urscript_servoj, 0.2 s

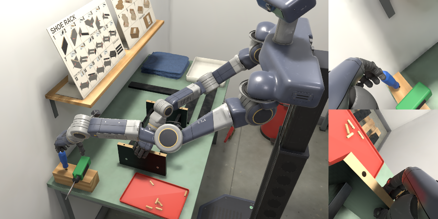R joints -5 46 -64 61 45 -47 -40, 511 157 113, 35 -4 -94, 3 100 -3, 9, tips 15 34 124, 21 58 125, 4 59 125, -14 59 121, -26 59 108. L joints 26 75 -50 21 69 -55 -26, 743 330 241, 0 -11 -99, -98 19 -2, 66, tips 15 -6 124, 21 -87 125, 4 -87 126, -12 -88 121, -27 -90 109. Torso joints 711. Base. Camera 153 1005 1093, 23 -75 -62, -96 -30 0
servoj([-0.0903, 0.8097, -1.1104, 1.0691, 0.7828, -0.8267, -0.7008]) # right
rq_move(230) # right
set_thumb([0.015, 0.034, 0.124]) # right
set_index([0.021, 0.058, 0.125]) # right
set_middle([0.004, 0.059, 0.125]) # right
set_ring([-0.014, 0.059, 0.121]) # right
set_little([-0.026, 0.059, 0.108]) # right
servoj([0.4525, 1.3051, -0.8700, 0.3638, 1.2071, -0.9662, -0.4536]) # left
rq_move(80) # left
set_thumb([0.015, -0.006, 0.124]) # left
set_index([0.021, -0.087, 0.125]) # left
set_middle([0.004, -0.087, 0.126]) # left
set_ring([-0.012, -0.088, 0.121]) # left
set_little([-0.027, -0.090, 0.109]) # left
set_torso([0.711])
set_base([0.000, 0.000, 0.0000])

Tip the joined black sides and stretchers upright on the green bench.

servoj([-0.1122, 0.8180, -1.1076, 1.0429, 0.7794, -0.8282, -0.6880]) # right
rq_move(255) # right
set_thumb([0.021, 0.079, 0.096]) # right
set_index([0.019, 0.031, 0.111]) # right
set_middle([0.004, 0.046, 0.119]) # right
set_ring([-0.012, 0.053, 0.119]) # right
set_little([-0.026, 0.057, 0.108]) # right
servoj([0.4529, 1.3041, -0.8701, 0.3645, 1.2070, -0.9660, -0.4534]) # left
set_ring([-0.012, -0.087, 0.121]) # left
set_little([-0.028, -0.089, 0.109]) # left
set_base([0.000, 0.000, -0.0001])
